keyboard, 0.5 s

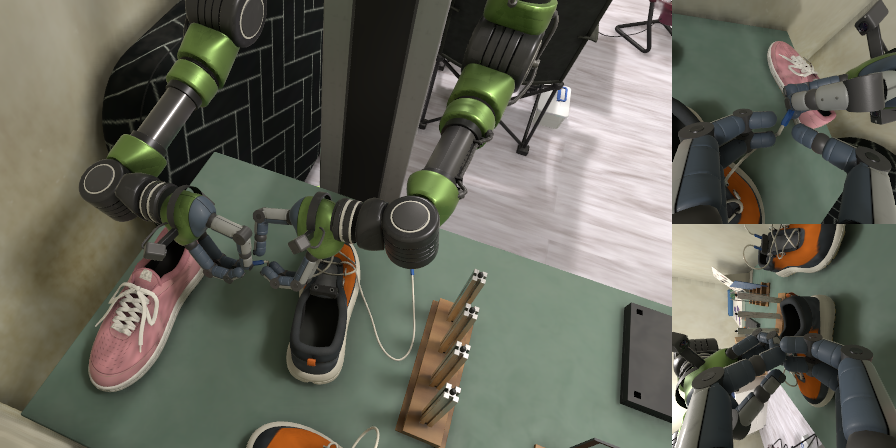R -100 614 327, 75 46 -47, -53 85 0, 0, tips 0 -7 130, 12 5 130, -12 6 131. L -85 622 344, -75 64 -17, -55 -46 70, 15, tips 0 16 129, 12 -16 131, -12 -15 131. Base. Camera 790, 4 83 56, 100 -4 0

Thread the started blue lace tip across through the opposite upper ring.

L> x10 thumb 0 -5 0 index 0 5 0 middle 0 5 0
